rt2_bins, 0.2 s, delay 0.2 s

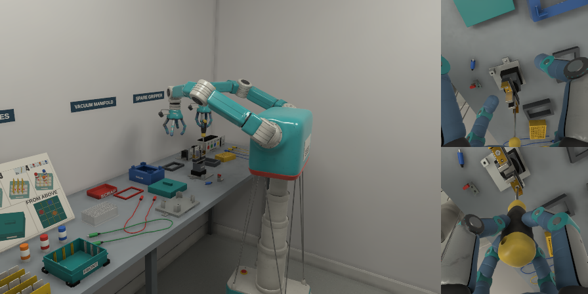R 467 -24 1145, -1 1 -100, 15 -99 -1, 23, tips 0 -15 123, 20 0 122, 0 21 122, -19 0 122. L 552 157 1128, 0 0 -100, 94 35 0, 60, tips 0 37 123, 95 0 110, 0 -36 123, -93 0 111. Base. Camera -329 1670 1549, 36 -89 -27, -92 -39 4

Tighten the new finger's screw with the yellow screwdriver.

0 130 128 128 128 127 38 240 128 129 128 128 128 129 128 128 128 128 128 128 128 128 128 128 128 128 133 128 128 128 128 128 128 128 128 128 128 128 128 128 128 128
